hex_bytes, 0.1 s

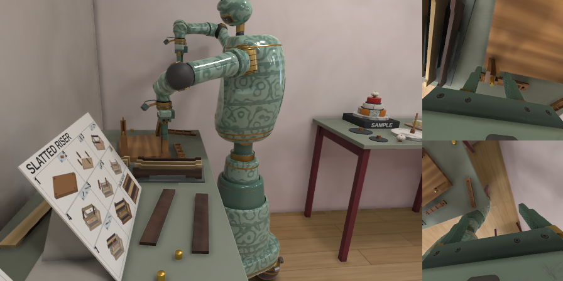R -179 113 1758, 0 100 1, 1 -1 100, 110. L -194 379 1227, 0 100 0, -28 0 96, 48. Base. Camera 485, 1 31 95, 100 -4 0

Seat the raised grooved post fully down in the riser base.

8008008008008008000008028717457FC802889911800800800
